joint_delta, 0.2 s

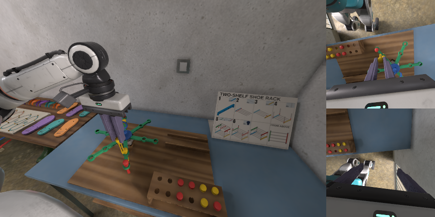R joints 124 73 -88 122 -61 114 -125, 310 -320 320, 0 0 -100, 0 -100 0, 128. L joints 99 74 -72 129 110 -108 -109, 316 300 255, 0 -1 -100, -21 98 -1, 20. Torso joints 363. Base. Camera 150 40 552, 75 37 -55, 44 -90 0

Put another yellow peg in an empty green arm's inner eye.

R500499500500499500500500 L481594507460462475450480 B500500500
